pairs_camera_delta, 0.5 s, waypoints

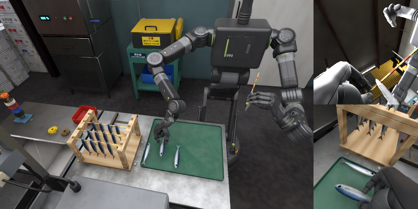R 34 205 979, 18 93 34, -95 8 30, 7, tips 15 31 124, 15 62 125, 7 44 64, -10 41 58, -21 41 52. L 412 -27 790, -78 -23 58, 13 85 50, 0, tips 15 -39 124, 21 -54 126, 4 -51 125, -13 -49 122, -27 -49 109. Base. Camera 876, -7 -73 -68

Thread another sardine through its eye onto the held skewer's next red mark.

R: position x=+119 y=-75 z=+2 rotation rx=-0.4 ry=+2.0 rz=-33.5 grip=-7 thumb thumb_x=+2 thumb_y=+20 thumb_z=-7 index index_x=+3 index_y=-21 index_z=-8 middle middle_x=+0 middle_y=+1 middle_z=-1 ring ring_x=-1 ring_y=+1 ring_z=-2 little little_x=+0 little_y=+1 little_z=-1 | L: position x=+1 y=+0 z=+0 grip=+1 thumb thumb_x=+0 thumb_y=-16 thumb_z=-6 index index_x=+0 index_y=+9 index_z=-3 middle middle_x=+0 middle_y=+4 middle_z=-2 ring ring_x=+1 ring_y=+2 ring_z=-1 little little_x=+0 little_y=+0 little_z=+0 | base forward=+0 left=+1 turn_left=+0.0
